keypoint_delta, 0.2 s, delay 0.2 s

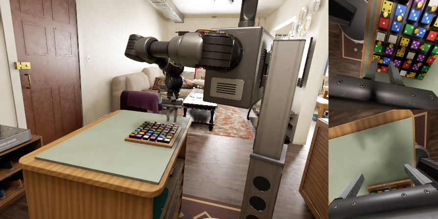R 41 277 1247, 0 100 0, 97 0 -26, 110. L 56 324 1028, 0 100 0, -97 0 26, 29. Base. Camera 413, 1 25 97, 100 -5 0

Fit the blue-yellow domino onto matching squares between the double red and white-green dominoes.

R500500499500499501500499501 L445486422442500516561499484 B500500500
